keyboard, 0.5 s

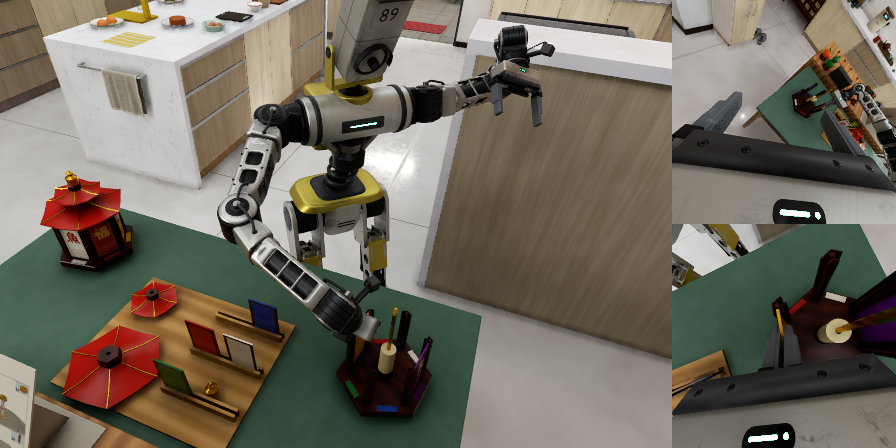R 81 806 630, 30 82 49, 85 0 -53, 3. L 447 457 984, -2 59 -81, -92 -32 -21, 110. Base. Camera 953, 2 63 77, 100 -3 0

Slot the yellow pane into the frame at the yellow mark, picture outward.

R> z17
